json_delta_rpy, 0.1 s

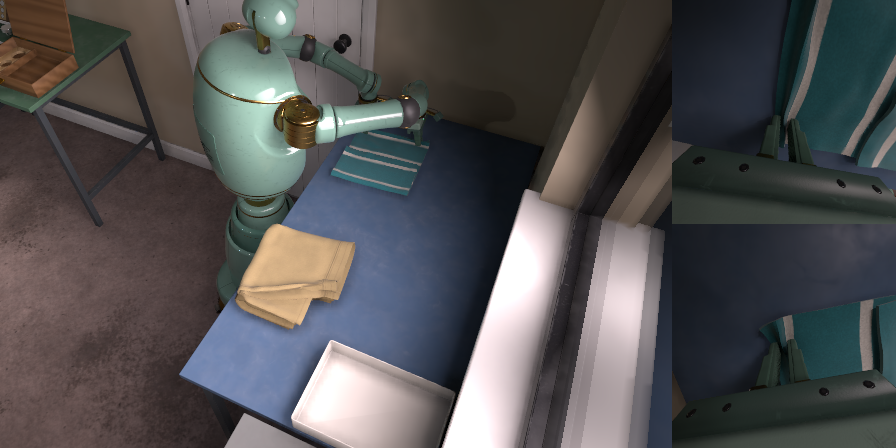R 592 -140 16, 11 -13 -98, -77 -64 0, 12. L 459 14 16, 0 0 -100, -77 -64 0, 13. Base. Camera -404 -1280 1338, 31 55 -77, 87 -49 0

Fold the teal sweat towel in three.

{"right": {"position": {"x": -0.4, "y": -0.5, "z": 0.5}, "grip": 0.09}, "left": {"position": {"x": -0.4, "y": -0.4, "z": -0.3}, "rotation": {"roll": -0.1, "pitch": -0.1, "yaw": 0.0}, "grip": 0.09}}
